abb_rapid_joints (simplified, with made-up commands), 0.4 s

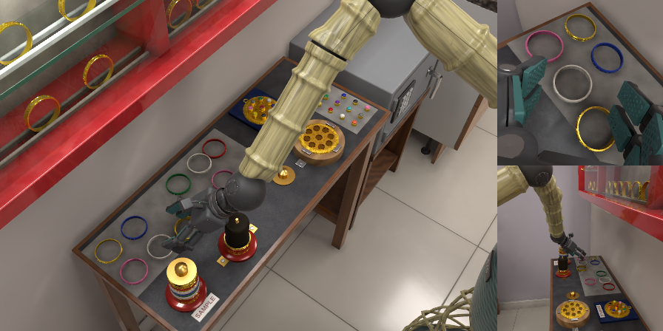R joints 121 10 39 104 47 33 107, 851 63 88, 67 22 -71, 32 -95 1, 80. Torso joints 594. Base. Camera 479 608 1193, 20 -56 -80, -94 -34 0
MoveAbsJ [121.3,10.5,38.6,103.9,47.3,33.0,107.1], v10, fine, tool0;
g_MoveTo 79.8;
Set_torso [594.1];
Set_base [0.0,0.0,0.0];

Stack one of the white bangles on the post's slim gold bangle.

MoveAbsJ [116.5,7.6,38.0,95.9,45.5,29.6,106.2], v150, fine, tool0;
Set_base [0.1,0.0,0.0];
